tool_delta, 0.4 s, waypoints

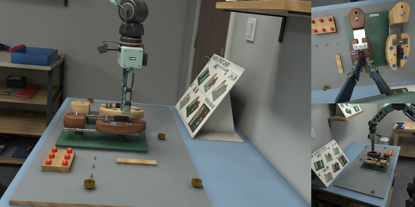R -61 291 1066, 1 100 0, -23 0 97, 23. Base. Camera 1229, 3 25 97, 99 -10 0

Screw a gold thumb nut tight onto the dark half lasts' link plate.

R466512492500500415504 B500500500
